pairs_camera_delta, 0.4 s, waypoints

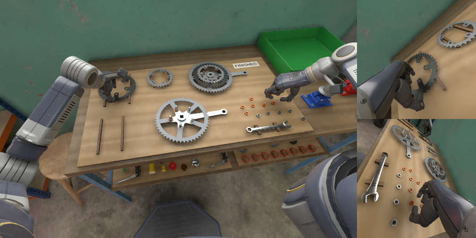R 395 -78 668, 0 56 83, -96 -23 16, 14, tips 17 26 106, 17 67 108, 6 43 74, -10 40 66, -21 39 59. L -266 -105 679, 0 56 83, 14 82 -55, 35, tips 15 -12 111, 15 -82 112, 6 -44 74, -10 -41 66, -21 -39 60. Base. Camera 539, 0 -56 -83

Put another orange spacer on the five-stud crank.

R: position x=-3 y=+16 z=+18 rotation rx=+0.4 ry=+0.4 rz=+0.3 grip=+1 thumb thumb_x=+0 thumb_y=-1 thumb_z=+0 index index_x=+0 index_y=+0 index_z=+0 middle middle_x=+0 middle_y=+0 middle_z=-1 ring ring_x=+0 ring_y=+0 ring_z=+0 little little_x=+0 little_y=+0 little_z=+0 | L: position x=+0 y=+0 z=+0 grip=-1 thumb thumb_x=+0 thumb_y=+0 thumb_z=+0 index index_x=+0 index_y=+0 index_z=+0 middle middle_x=+0 middle_y=+0 middle_z=+0 little little_x=+0 little_y=+0 little_z=+0 | base forward=+0 left=+0 turn_left=+0.0
